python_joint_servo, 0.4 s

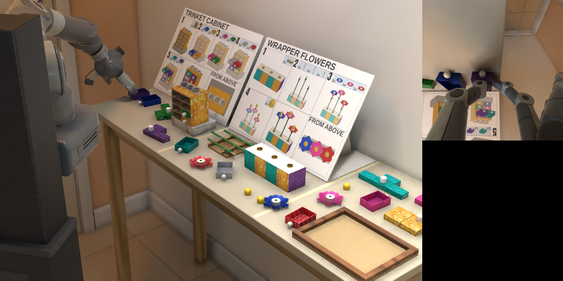R joints -35 86 -47 46 7 49 -39, 877 117 826, 42 -39 -82, 69 72 2, 0, tips 0 -12 176, 30 124 157, 0 9 179, -30 125 157. Torso joints 813. Base. Camera -1094 -684 1680, 86 23 -45, 25 -97 -2
arm.servo_j([-0.605, 1.496, -0.827, 0.795, 0.127, 0.863, -0.673])
arm.gripper.move(0.000)
arm.move_thumb(0.000, -0.012, 0.176)
arm.move_index(0.030, 0.124, 0.157)
arm.move_middle(0.000, 0.009, 0.179)
arm.move_ring(-0.030, 0.125, 0.157)
torso.move(0.813)
base.move(0.000, 0.000, 0.000)

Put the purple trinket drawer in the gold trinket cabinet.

arm.servo_j([-0.691, 1.335, -0.803, 1.065, 0.142, 0.741, -0.711])
arm.move_thumb(0.000, 0.005, 0.167)
arm.move_index(0.030, 0.113, 0.166)
arm.move_middle(0.000, -0.018, 0.162)
arm.move_ring(-0.030, 0.113, 0.166)
